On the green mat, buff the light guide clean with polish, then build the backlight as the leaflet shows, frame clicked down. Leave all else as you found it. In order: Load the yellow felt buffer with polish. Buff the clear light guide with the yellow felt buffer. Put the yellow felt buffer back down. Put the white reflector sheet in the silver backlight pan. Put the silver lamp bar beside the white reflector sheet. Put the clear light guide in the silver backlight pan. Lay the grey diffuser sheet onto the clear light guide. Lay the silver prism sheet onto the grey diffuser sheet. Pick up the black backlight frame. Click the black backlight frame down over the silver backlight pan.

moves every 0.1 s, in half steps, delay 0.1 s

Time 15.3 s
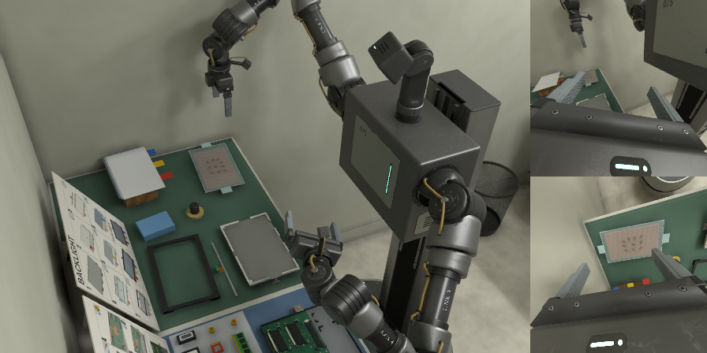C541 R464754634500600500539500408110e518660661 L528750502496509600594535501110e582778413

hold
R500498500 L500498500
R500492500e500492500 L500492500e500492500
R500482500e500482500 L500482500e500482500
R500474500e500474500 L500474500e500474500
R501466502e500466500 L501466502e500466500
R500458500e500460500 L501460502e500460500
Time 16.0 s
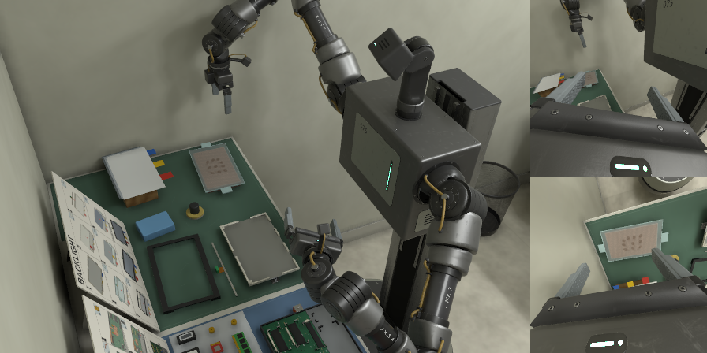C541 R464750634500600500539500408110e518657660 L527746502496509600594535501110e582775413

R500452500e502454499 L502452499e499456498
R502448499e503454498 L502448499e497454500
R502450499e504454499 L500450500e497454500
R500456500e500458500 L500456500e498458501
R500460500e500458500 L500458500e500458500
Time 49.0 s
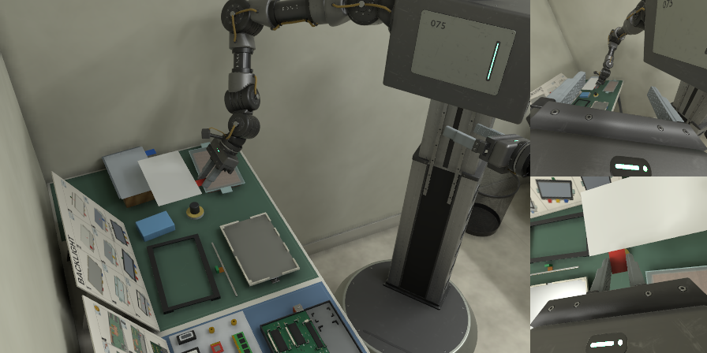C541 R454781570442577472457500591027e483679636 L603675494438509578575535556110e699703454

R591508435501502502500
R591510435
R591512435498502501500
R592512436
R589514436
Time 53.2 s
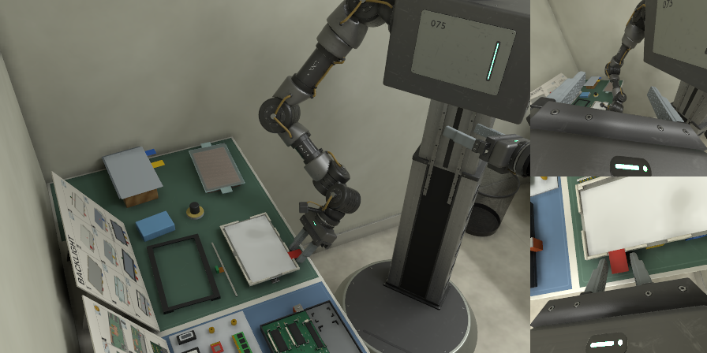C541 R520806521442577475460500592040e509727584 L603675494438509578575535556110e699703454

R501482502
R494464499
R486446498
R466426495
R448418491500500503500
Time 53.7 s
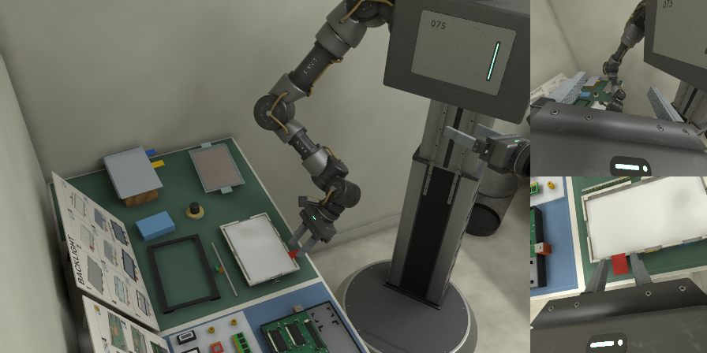C541 R520800521442577475460500592040e504723583 L603675494438509578575535556110e699703454

R426432485498500504500
R408454481496502505497
R397480479496502505500
R394500479498500507500e530534560
R394514479498500507500
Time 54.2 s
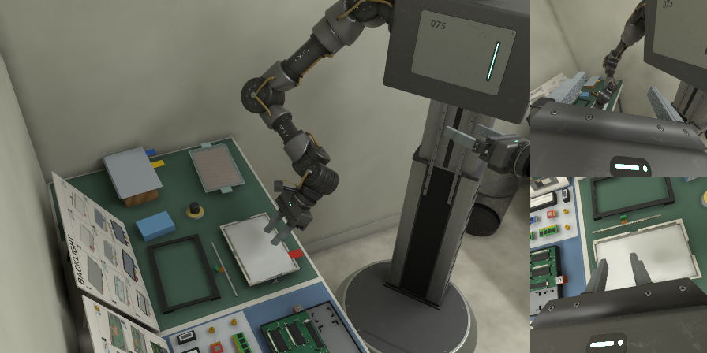C541 R500784517440575474461500592037e498719594 L603675494438509578575535556110e699703454

R396520478496500508500
R407524482
R421526484496500505500
R440530487
R457528489
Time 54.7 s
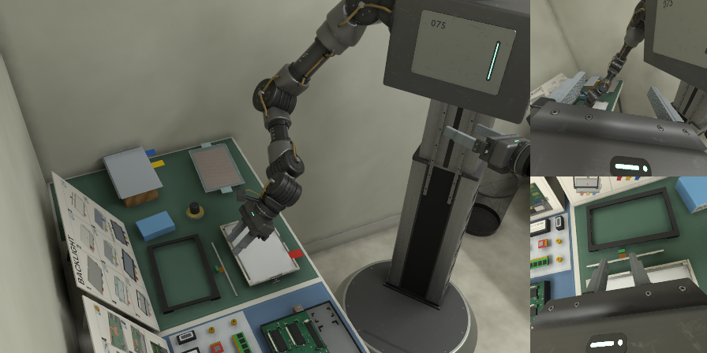C541 R474789513436572473461500592037e506726601 L603675494438509578575535556110e699703454

R476522495498500501500
R490516497
R499510498
hold
hold
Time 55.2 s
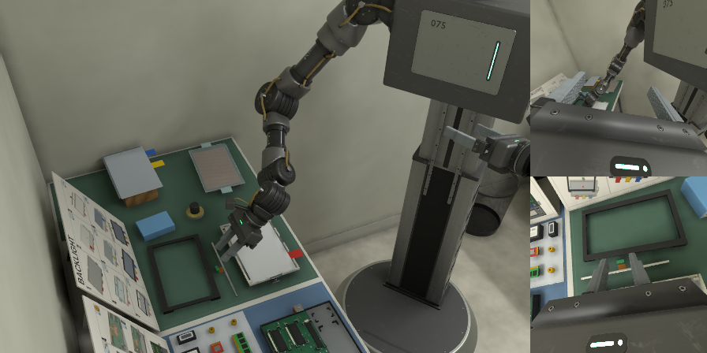C541 R468794511435571473462500592037e507727598 L603675494438509578575535556110e699703454

R499510498
R495522496500498500500
R490536493
R487544492
R488544491
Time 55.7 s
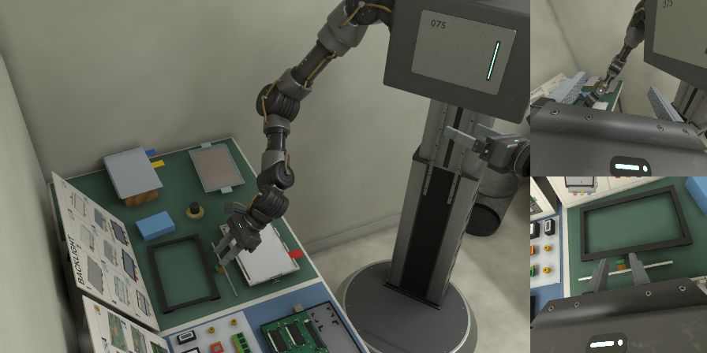C541 R467797511435571472461500592037e508728596 L603675494438509578575535556110e699703454

R488536494
R492524496
R494516499
R499508498500498500500
R500502500
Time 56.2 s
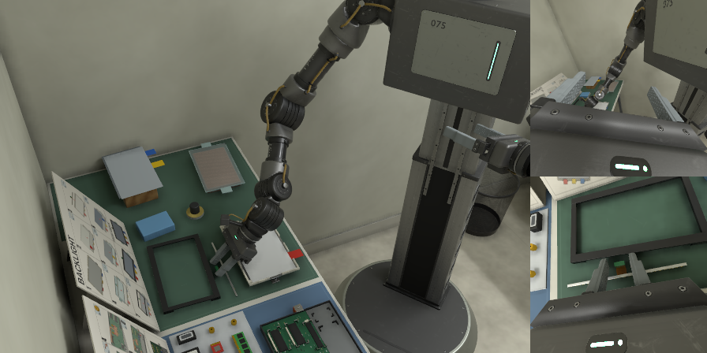C541 R464807509435571472461500592037e511730591 L603675494438509578575535556110e699703454

hold
R501500502500500500463
hold
hold
hold
hold
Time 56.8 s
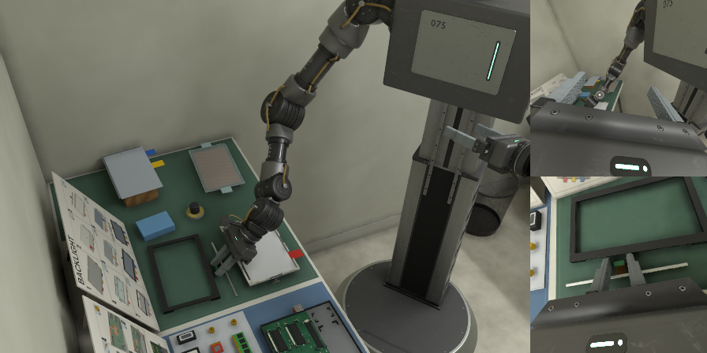C541 R464807509435571472460500592021e511730591 L603675494438509578575535556110e699703454

hold
hold
hold
R500490500
R501478502
R510462513503500500500
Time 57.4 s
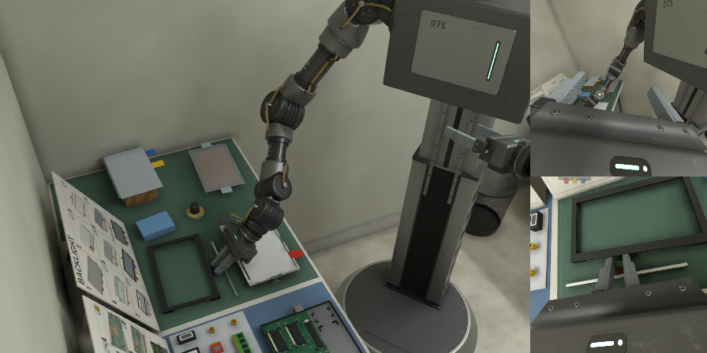C541 R464806509435571472460500592017e511730591 L603675494438509578575535556110e699703454

R520450523504500502500e485492541
R530448533504500502500
R534456539504500502500
R531484534
R522510526501500502500
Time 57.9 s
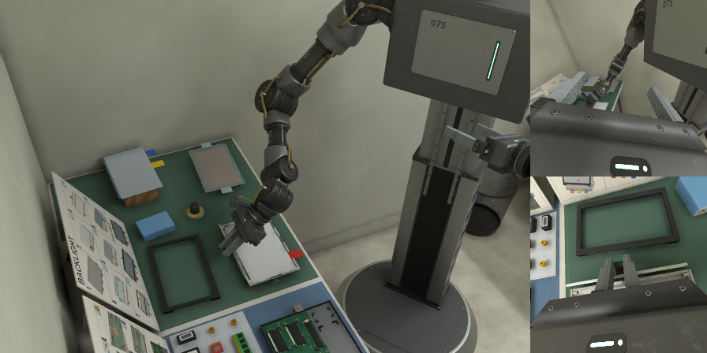C541 R471795516435571474460497591017e507727601 L603675495438509578575535556110e699703454

R511520514501500502500
R504516505
R502510499
R502506499
hold
